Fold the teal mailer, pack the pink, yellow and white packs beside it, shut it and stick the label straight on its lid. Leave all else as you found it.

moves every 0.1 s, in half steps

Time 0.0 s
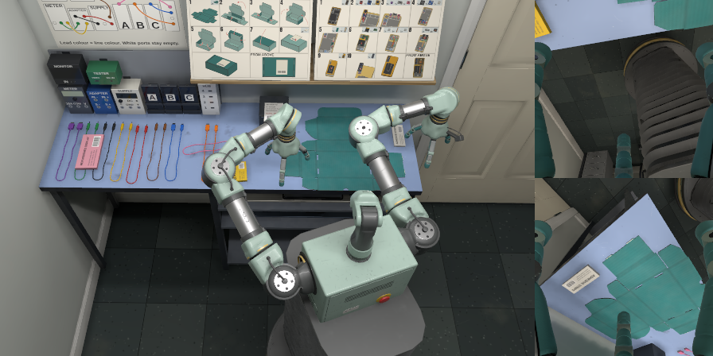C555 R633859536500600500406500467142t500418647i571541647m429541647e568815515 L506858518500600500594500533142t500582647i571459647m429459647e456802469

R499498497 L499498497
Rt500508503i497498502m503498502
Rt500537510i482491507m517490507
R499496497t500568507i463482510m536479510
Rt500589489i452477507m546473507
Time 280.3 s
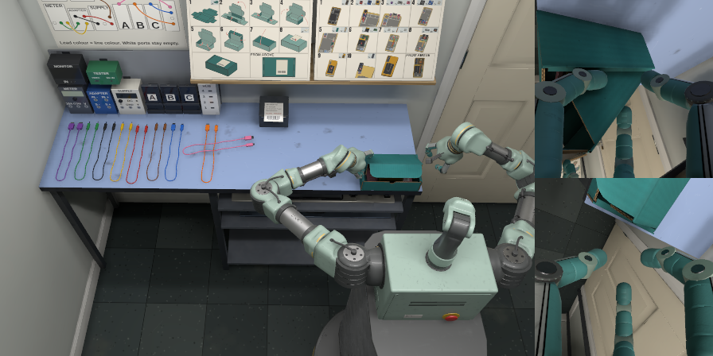C555 R640859523495594534503466594039t500472647i524514647m476514647e703833483 L578880536545574550421508561041t500528647i524486647m474486647e490842472

R407480495486504488500e405438546
R392502503490500497500e395482543 Li500498500m506501498
R390510507493500501500e396504537
R392516506495500502500e400512530
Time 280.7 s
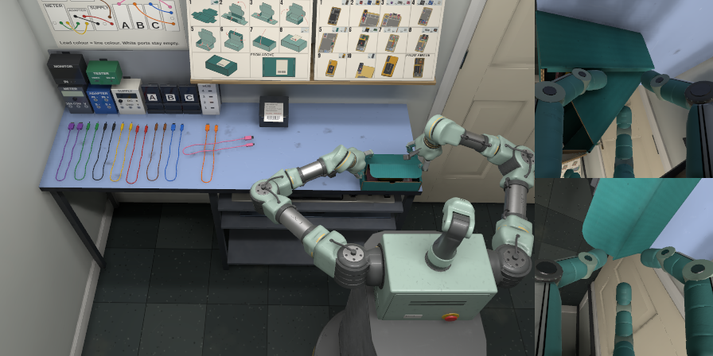C555 R625857523501596528503472596039t500472647i524514647m476514647e686824491 L578880536545574550421508561041t500528647i524486647m475486647e490842472

R398520504495500502500e400520526 Lm506502499
R412528503493500501500
R430534503490498501500
R458528502490500501500 Lm506502499
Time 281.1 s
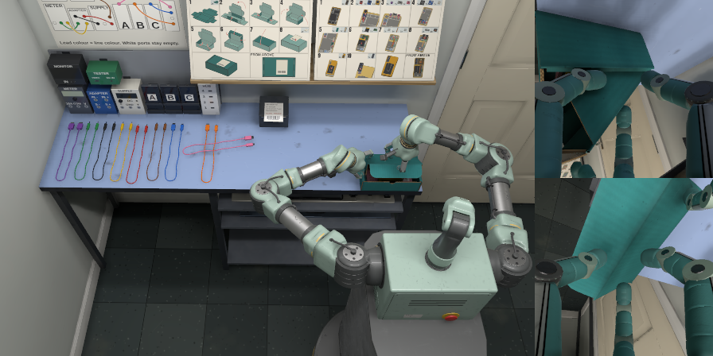C555 R605863524501597522503478597039t500472647i524514647m476514647e669827495 L578880536545574550421508561041t500528647i525485647m475486647e490842472

R482514499495500502500
R496500498
hold
Li499500500
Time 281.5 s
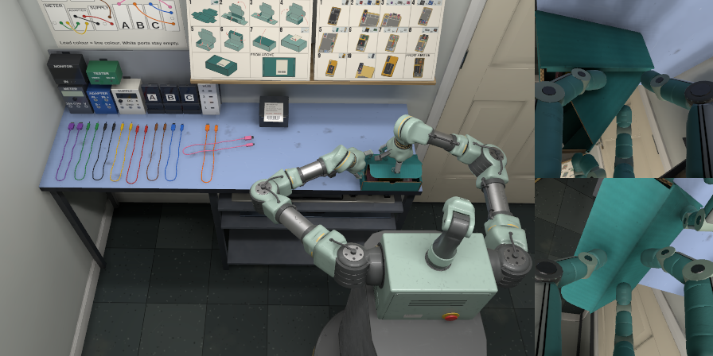C555 R602865524501598520503480598039t500472647i524514647m476514647e667828495 L578880536546574550421508561041t500528647i525486647m475486647e490842472

R503498499 Lm506502498
R502510501488500501500
R503526504477500501500
R502530501491500500500 L491496500
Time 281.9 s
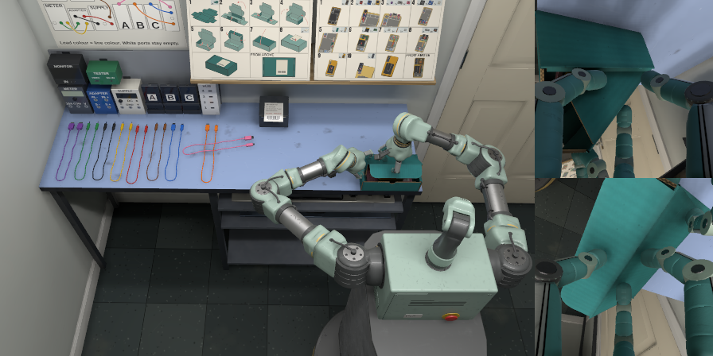C555 R603868525500599512504488599039t500472647i524514647m476514647e666829495 L578880536546574550421508561040t500528647i525486647m476486647e490842472

R502524496521500500500e508538498 L478490504m506501498
R501510494532500499500e511536497 L465484506
R501504494522500501500e508526498 L464482508502502501500m501500500
L464488524504522509500m496499501
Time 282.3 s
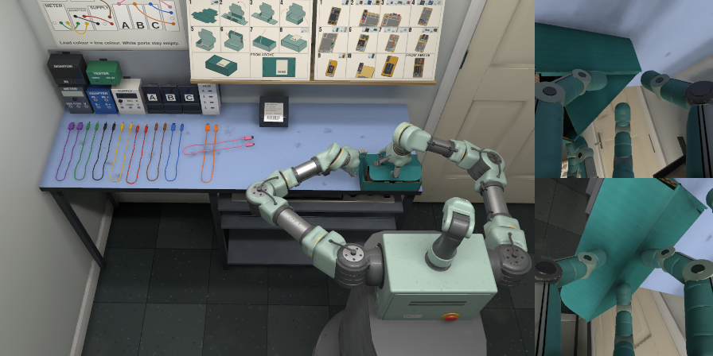C555 R602870524501597525503475597040t500471647i524514647m476514647e667834495 L572878537546574550421507561037t500528647i524485647m480487645e487841470

R503500499t500501500 L465498545507546522500e505462512
L464502562511566531500m496499501
L466504568513572534500
L468504569514574537500
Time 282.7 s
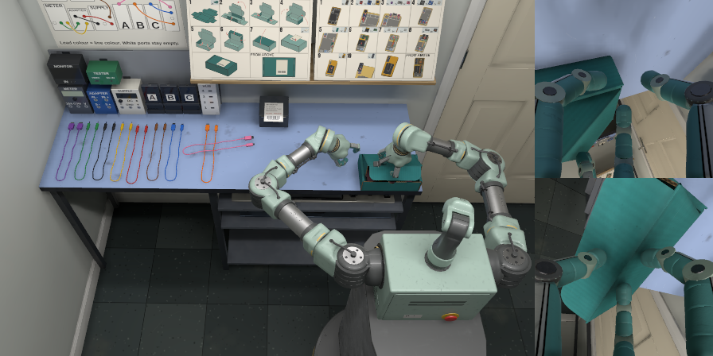C555 R602870525501597525503475597040t500471647i524514647m476514647e667834495 L565880548548580536451491587040t500528647i524485647m476486646e489834473

Rt500502499 L470504568514576537500
L493508564512566532500
L523518555510550524500i501500500
L558530545506530514500
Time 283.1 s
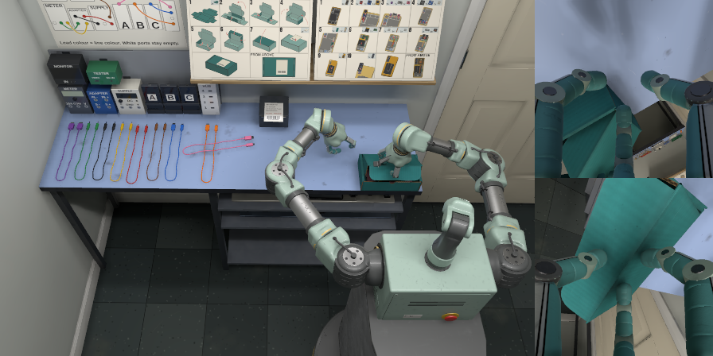C555 R602870525501597525503475597039t500472646i524514647m476514647e667834495 L564883559545586523489479597040t500528647i524485647m476486646e501830483

L582536537
Rt500501500 L591538524
Rm499500500 L588534509
L578528494
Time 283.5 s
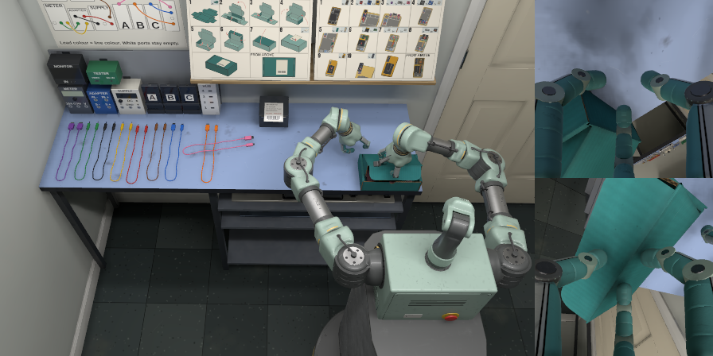C555 R602870525501597525503475597040t500472646i524514647m476514647e667834495 L580890563544587522493479597041t500528647i525485647m476486646e516833490

L572526484
L554520484
L532510488
hold
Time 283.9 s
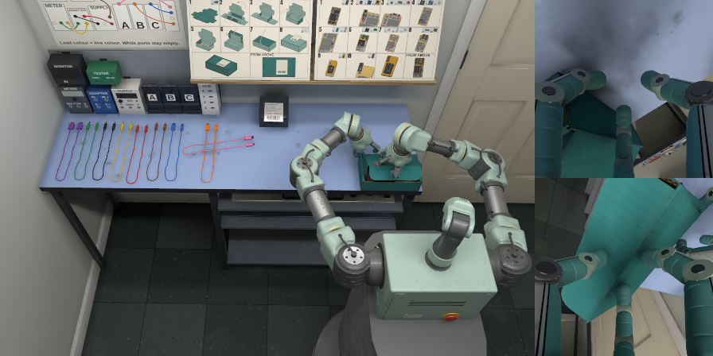C555 R603870525501597525503475597040t500472646i524514647m476514647e667834495 L588893561544587523493478597041t500528647i525485647m476486646e521836491

hold
hold
R502500501519500499500 L499496488
R500504504537500499500 L497496480
R499510506537500499500 L497496480
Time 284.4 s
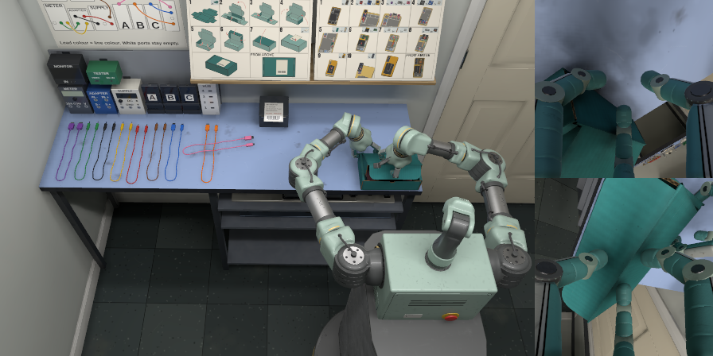C555 R603870526501594534503466594040t500472646i524514647m475514647e668835495 L588893560544587523493478597040t500528647i525487647m476486646e519836491

R498514508525500500500t500500501e498544495 Li499499500
R501518512514500499500
R500520513510500499500 Lm500498500
R501516510t500501500 Li498497500m500497500
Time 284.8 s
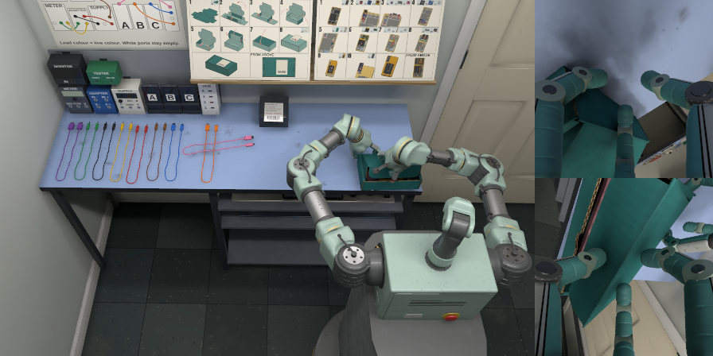C555 R603873528502589545503455589041t500471647i524514647m475514647e668840494 L588893559544587523493478597040t500528647i526488647m476489646e518836490

L505500496499500502500
Rt500502499 Li497496500m499495501
Rt500503499
Li497496500m499495501
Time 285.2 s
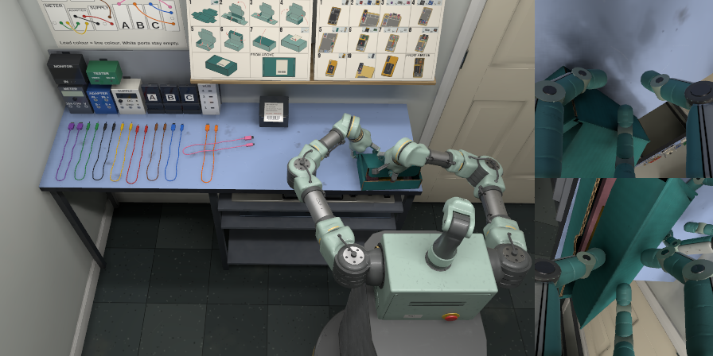C555 R603874528502589546503454589041t500471647i524514647m475514647e668842494 L588893560543587523493478597040t500528647i525487647m476488646e519835491

R500502500504500502500 Lm499494501
R502508496515494501500t500504500 Li497496500
R505516491529486502500
R505524487531488501500 Lm500494501
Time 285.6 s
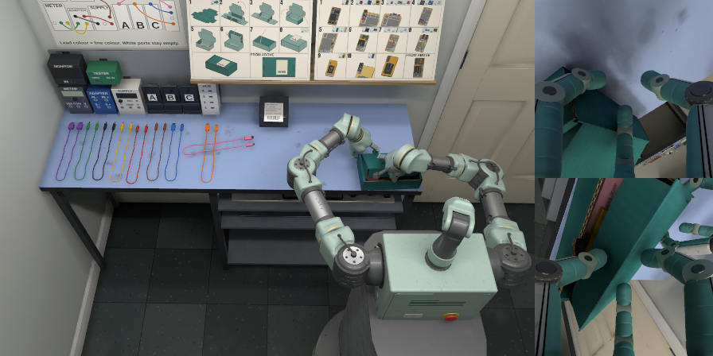C555 R603876527499584554498446584040t500473647i524514647m475514647e670845493 L587893560543587523493478597041t500528647i525485647m475487647e519835491

R505528487522494501500
R502526488496498500500e500534491
R501524489471500498500m500499500 L504500493m500493500
R501516494469500499500
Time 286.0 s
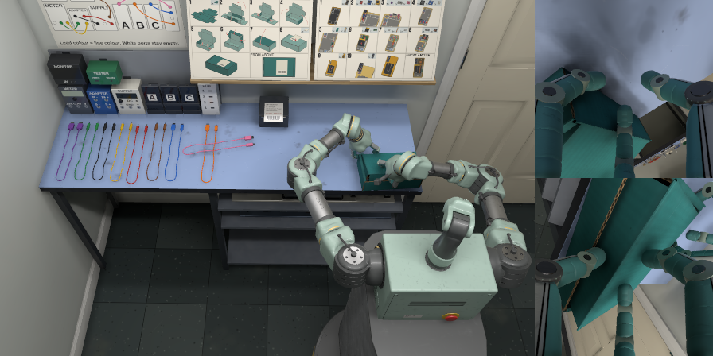C555 R603880525498586550497450586043t500470648i524515646m475516647e671850491 L588893560543587523492478597041t500528647i524484647m475487647e519835491

Li498499499
Rt500505498m501497499
Rt500505498i500498500
Rt500505498 Li499500500
Rt500506498m501497500
Rm501496500
R500502496496500500500 Li499501500
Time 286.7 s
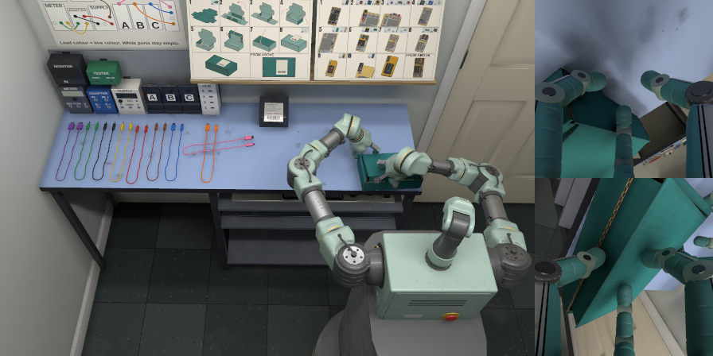C555 R603881525498589547497453588042t500470647i524515646m475515647e671849492 L588893559543587523492478597040t500528647i523485646m476486647e519835491

R501506489482500499500t500507498i501497501 Lm500494501
R501510485466500500500 Li500501501
R500512487446500498500i501497500m501495499e483482507
R500512496435500499500t500504498e470478509 L495492497i501500500
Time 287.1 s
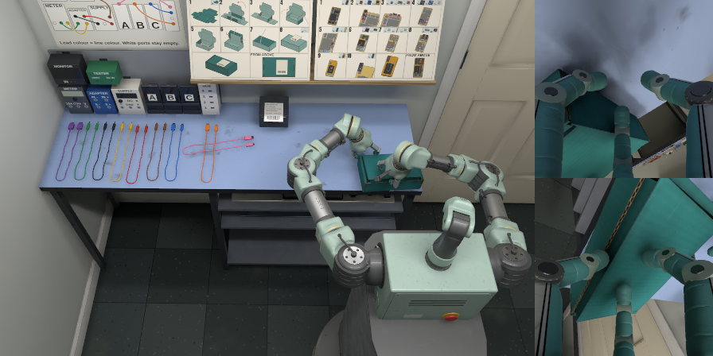C555 R603883523499595530497470595038t500475646i525515647m476513647e670847493 L588893559543587522492479597041t500528647i523486647m476483647e519835491

R499512502430500499500e456476510 L477474506m500498500
R500512504437500498500t500498500m500501500e453484507 L458456511
R499514502453500499500t500496502i500498500m500503501e459488505 L443444508i501500500m500504500
R501514498471500498500t500496502i500498500m499503501e470500502 L439446495m500505499
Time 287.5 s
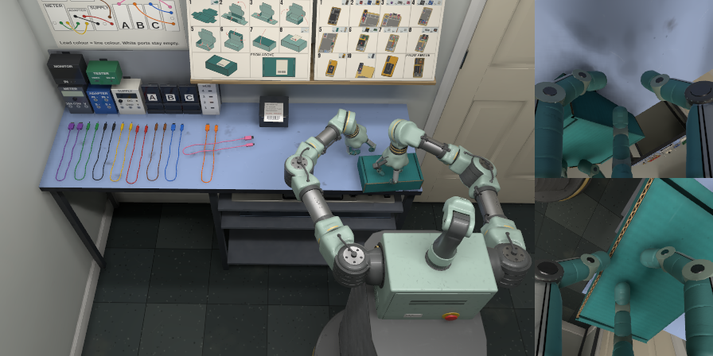C555 R603885523500600491497509600036t500475645i524513646m477512646e663843494 L582888561543587522493479597042t500528647i524486647m476482647e515832490

Rt500497501e485506499 L439446483
R502502496 L440452472
R502486496i501499501m499502501 L441452466
R502466496 L440456459
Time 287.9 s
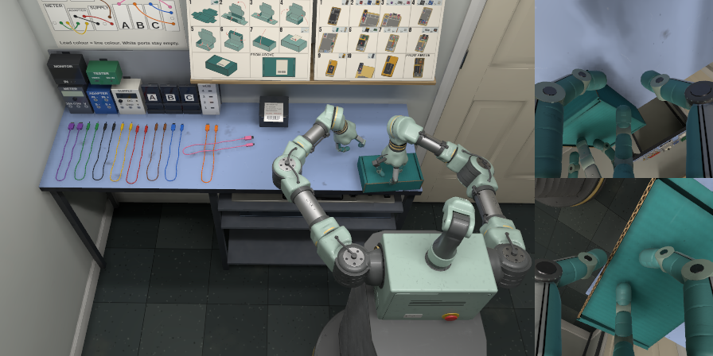C555 R603885523501599486497514599039t500472646i524512646m476514646e661841494 L570879557543587523493478597040t500528647i524486647m476486646e505827485

R502448496i501501500 L441454457
R502448496i500502500 L449460459
R502466496 L470472475
R504484497 L491488488
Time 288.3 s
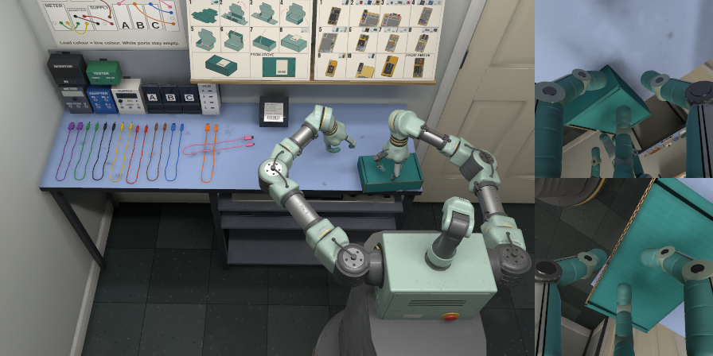C555 R603878522501599486497514599040t500472646i524513647m476514647e662834495 L561872551543587523492478597040t500528647i524486647m476486646e496823479

hold
hold
hold
R511494492507460483500t500502500i498499500m502499500e483472502 L480490466502504496500
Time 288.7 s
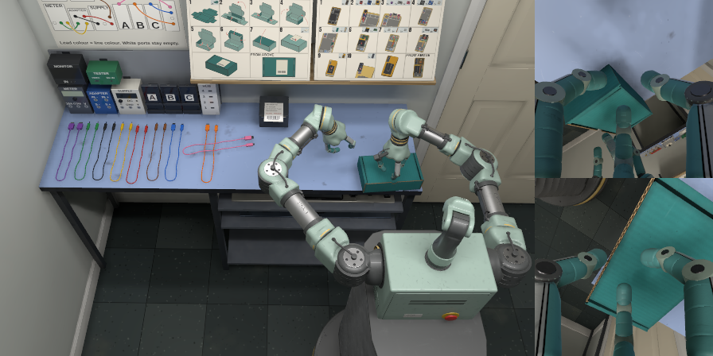C555 R603877523501599486497514599040t500472646i524514647m476514647e662834495 L561872551543587522493479597040t500528647i524486647m476486646e496823479

R520492488515422467500t500503499i495497498m505497498e475442505 L456482438506508494500
R525490484520394454500t500503500i497498500m503498500e472426501 L439478415506512492500
R527488483519390451500i498499499m503498499e476428498 L436476411506514492500
R530494482514390449500t500504499i495497498m506496498e481446497 L439478411505514491500
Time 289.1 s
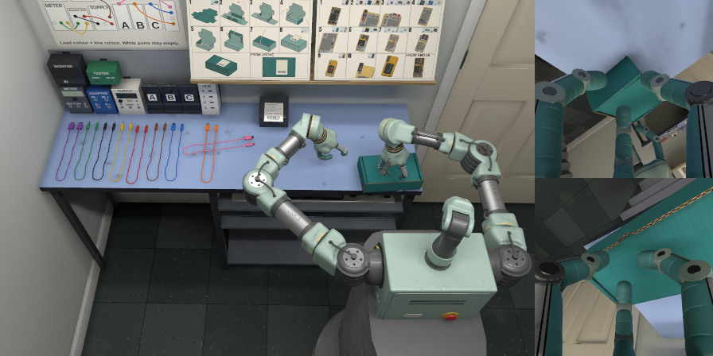C555 R607876521527596505447511584033t500475646i521512646m479512646e658822495 L552869538548585523498475597040t500528647i524486647m476486646e483824467

R535494485510392444500t500501500i499500500m501499500e480452496 L442480414504514493500
R534492484502396437500t500503499i496498499m504498499e473456495 L443476415504514493500
R534494484498398433500t500500501i501501501m499500501e470454493 L442478414505514491500
R533496481495400429500t500503499i497498499m504498499e471454491 L438478412505514491500
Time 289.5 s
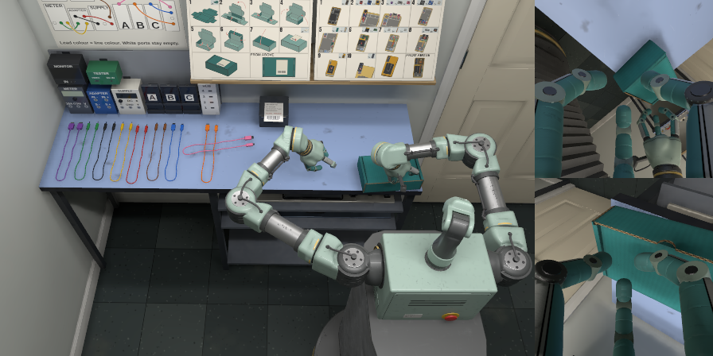C555 R613875520546583531415531543026t500478646i518510645m483510645e654813494 L542866525553582522504472596040t500528647i524486647m476486646e471825451

R535494482494402426500t500499501i503501502m497502502e473456490 L443478417506512492500
R535494482488408421500m497502501e471468491 L462484443
R535494485484414416500e465472490 L485490474501504498500
R537496486482420411500i501501500 L501496494
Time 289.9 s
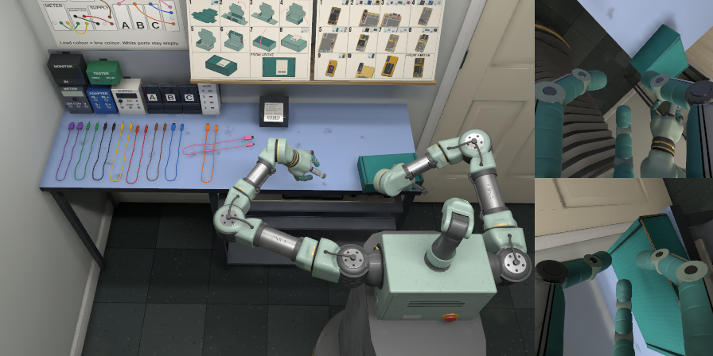C555 R620873517554558561436575485030t500477647i520511647m481511647e649805493 L533863512558579521508469595040t500528647i524486647m476486646e465825439

R539496487481422408500e466480491
R538496484480426405500
R536492483479428405500e471486491
R536492483478434402500e478494495
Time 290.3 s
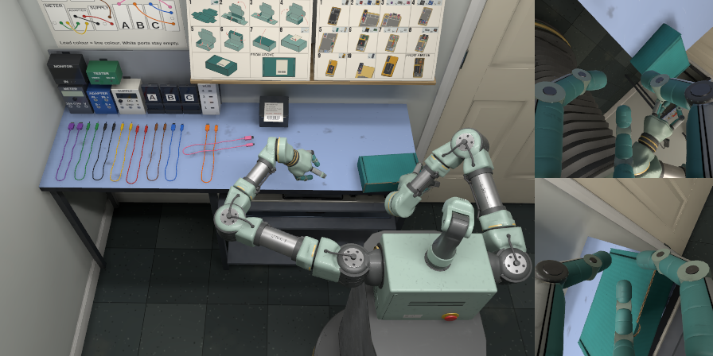C555 R627872516547537580502591458030t500477647i520512647m480512647e643801491 L533863512558579520509469595040t500528647i524486647m476486646e465825439

R537492486478438397500e478494495
R539494487479442396500e486500497
R539494487481444401500e495502497
R526496489487462432500e502500501
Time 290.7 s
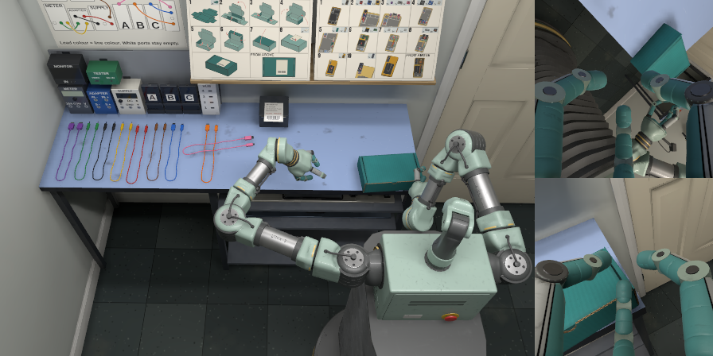C555 R633871514532522592569561461030t500477647i520512647m480512647e640800490 L533863512558579520509470595040t500528647i524486647m476486646e465825439

R514496491e504502502
Re505504503
L501498498
hold
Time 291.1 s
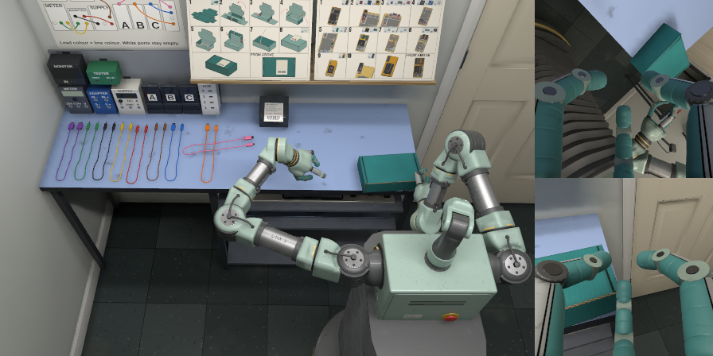C555 R634871513528520594580549466030t500477647i520512647m480512647e639800489 L533863512558579520509469595040t500528647i524486647m476486646e465825439

hold
B501505502
B502513506
R498498499 B503523510
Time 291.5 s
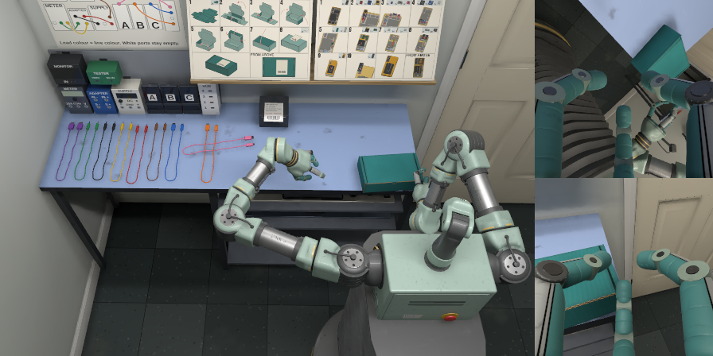C555 R632871514527521594580550466030t500477647i520512647m480512647e636800490 L531862512558579520508469595040t500528647i524486647m476486646e462825439

B504532514
B505540517
B506547520
B506554523
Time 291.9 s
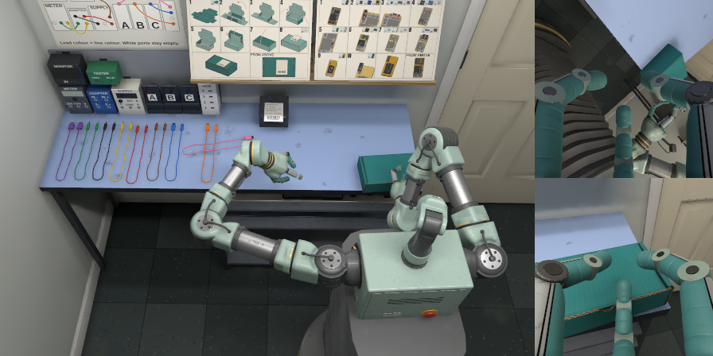C555 R610871517523521595582549470030t500477647i520512647m480512647e616800494 L509863510557579523504470595040t500528647i524486647m476486646e444825434

B507559525
B507561526
B507563527
B507563528
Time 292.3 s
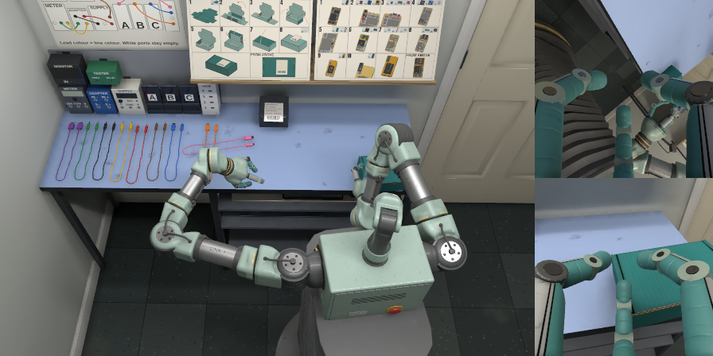C555 R575871520516521597584549476030t500477647i520512647m480512647e583800497 L475863506555579527497470595040t500528647i524486647m476486646e417825424

R505498496500500500500 B507562527
B507558525
B506554523
R505498498 B506548521
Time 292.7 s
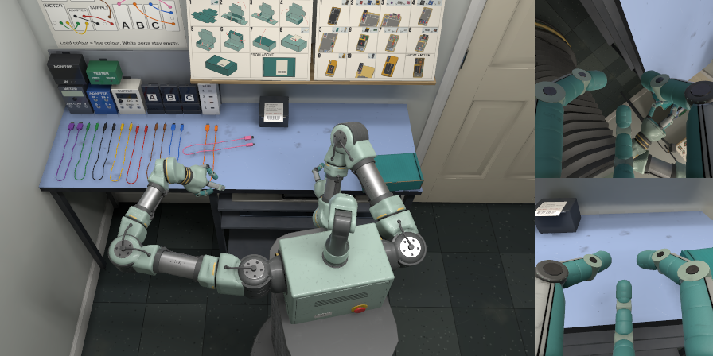C555 R541871520508521597585549482030t500477647i520512647m480512647e551800498 L442863498553579531489469595040t500528647i524486647m476486646e390825413

B505541518
B504533514
B503524510
B502514506
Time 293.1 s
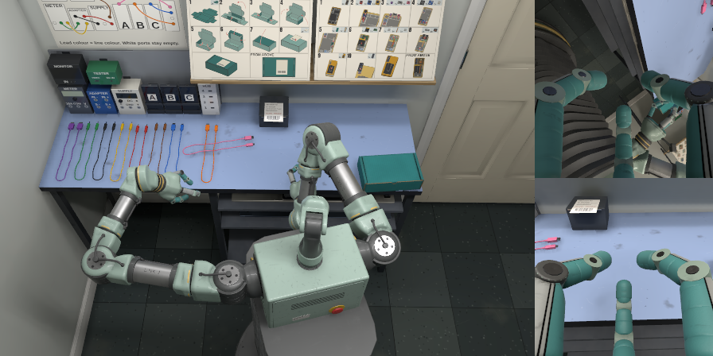C555 R521871519504521598586549486030t500477647i520512647m480512647e533800498 L423863493552579534485469594040t500528647i524486647m476486646e375825406

hold
hold
hold
hold
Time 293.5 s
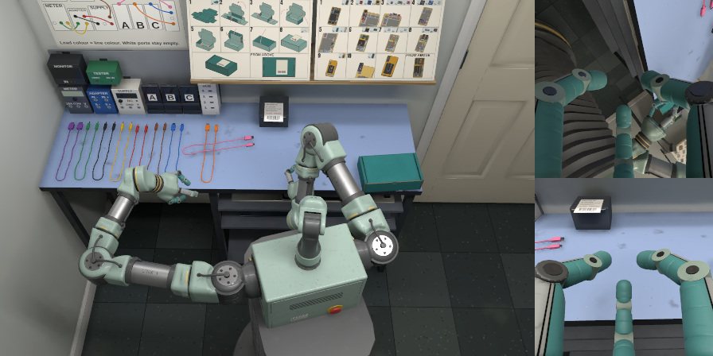C555 R520871519504521598586549486030t500477647i520512647m480512647e531800498 L423862493551579534485469594040t500528647i524486647m476486646e374825405

hold
hold
hold
hold
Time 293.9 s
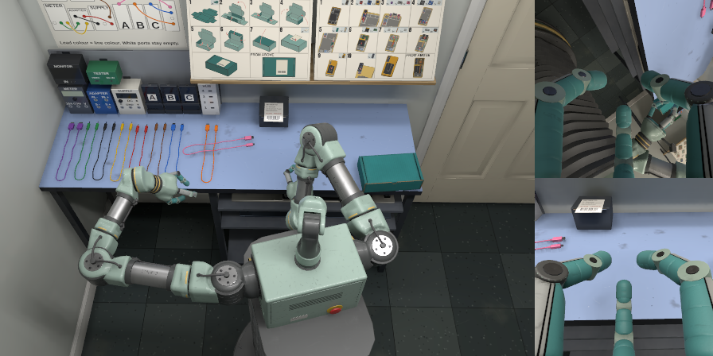C555 R519871519504521598586549486030t500477647i520512647m480512647e531800497 L422863493551579534485470594040t500528647i524486647m476486646e374825405

R486504534t500498500i501501500m498501500e547518527
R469508570t500497500i502501500e599550553
R459512598m498501500e636584568
R460512604e633604560
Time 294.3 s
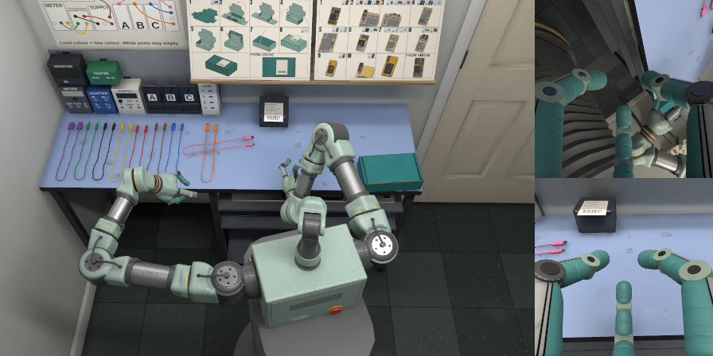C555 R514872529504521598586549486034t500474647i522513647m478513647e544807504 L422863493551579534485469594040t500528647i524486647m476486646e374826405

R462510604e610602541
R461508602e566568522
R459510601e528542508
R455506601e499520502
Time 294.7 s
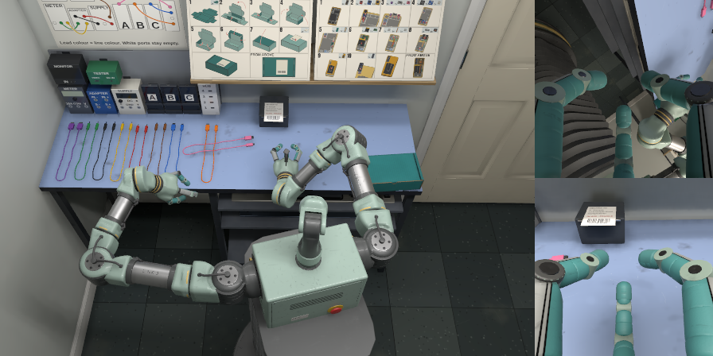C555 R507875548505521598586549485035t500474647i522513647m478513647e557820509 L422863493551579534485469594040t500528647i524486647m476486646e374825405

R455510601e493528501
R455510601e487532500
R462516596e479532498
R470520586e472528496
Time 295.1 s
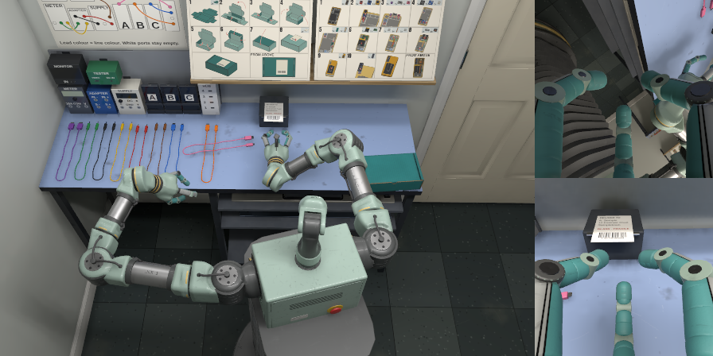C555 R499877567505521598586549485035t500474647i522513647m478513647e555825509 L422863493551579534485469594040t500528647i524486647m476486646e374825405

R481530569e481542497 Le500502504
R493534555e490550497
R501528532
hold
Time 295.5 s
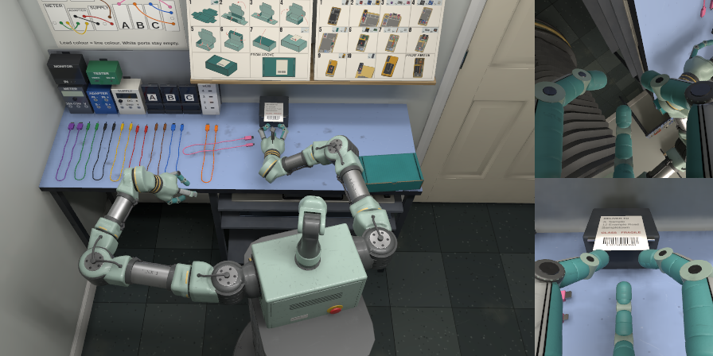C555 R497883578504521598586549486035t500474647i522513647m478513647e553832509 L422863493551579534485469594040t500528647i524486647m476486646e374825405

hold
hold
R501496498
R501498503
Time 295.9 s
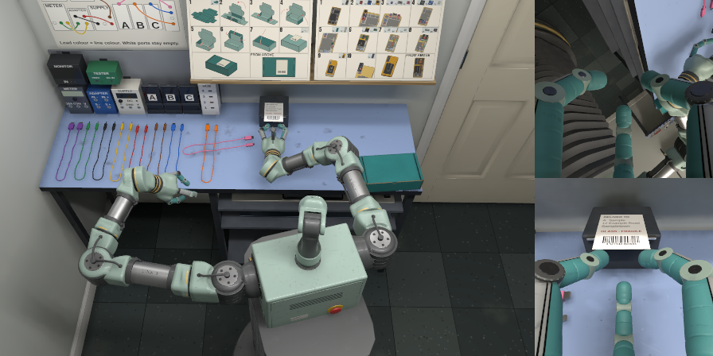C555 R497884578504521598586549486035t500474647i522513647m478513647e553833509 L422863493551579534485469594040t500528647i524486647m476486646e374825405

R500500521
R500502538
R500500546e491516495
R502500542e493522496
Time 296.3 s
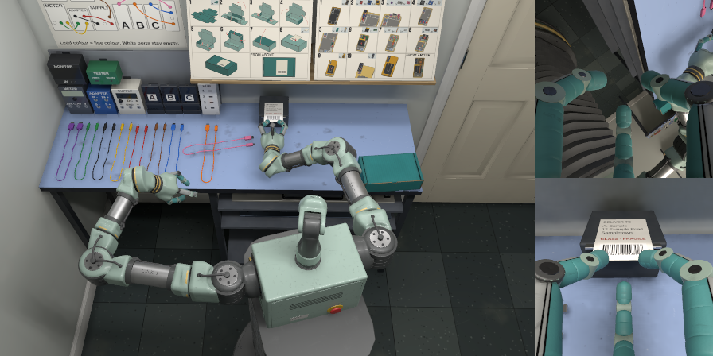C555 R496884585504521598586549486035t500474647i522513647m478513647e551834508 L422863493551579534485469594040t500528647i524486647m476486646e374825405

R504498534e495522497
R504498530
R504496518500498500500
hold
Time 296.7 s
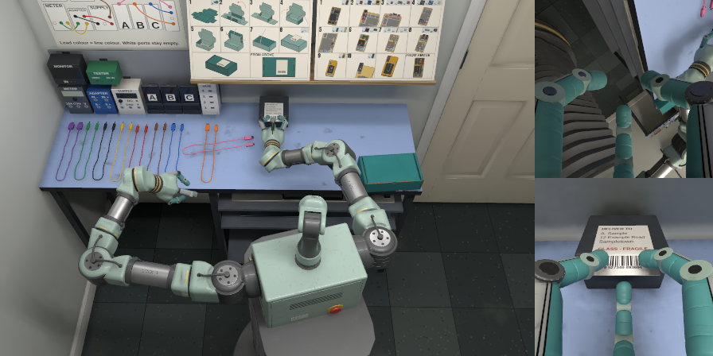C555 R496884590503521598586549487035t500474647i522513647m478513647e551836508 L422863493551579534485469594040t500528647i524486647m476486646e374825405

hold
hold
Rt500505500i496498500m504498500
hold
Rt500505500i496498500m504498500
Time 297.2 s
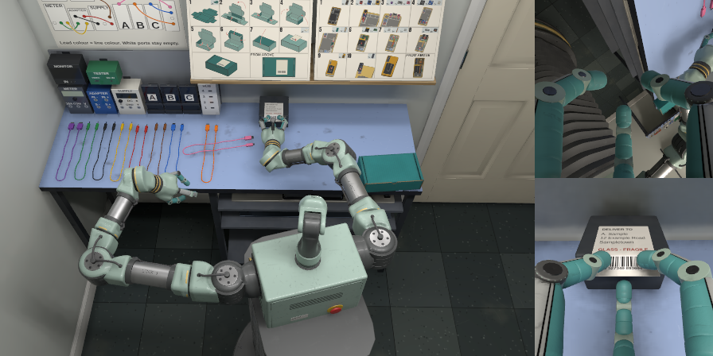C555 R497884590503521598586549487031t500477647i521512647m479512647e551836508 L422863493551579534485469594040t500528647i524486647m476486646e374825405

Rt500505500i496497500m504497500
Rt500505500i496497500m504497500
Rt500505500i496497500m504497500
Rt500505500i495498500m505498500
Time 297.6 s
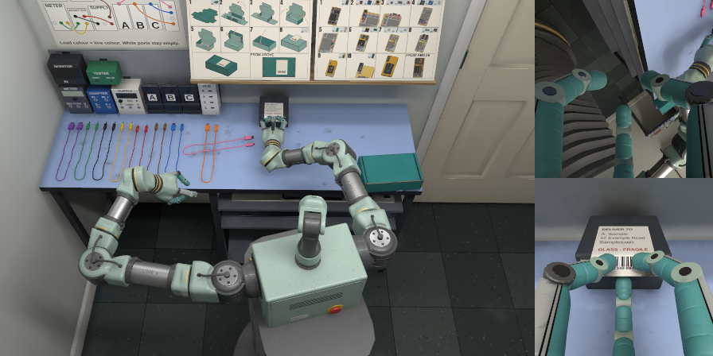C555 R497884590503521598586549487020t500483647i516509647m484509647e551836508 L422863493551579534485469594040t500528647i524486647m476486646e374825405

Rt500505500i495498500m505498500
Rt500505500i495498500m505498500
Rt500505500i495497500m505497500
Rt500505500i495497500m505497500
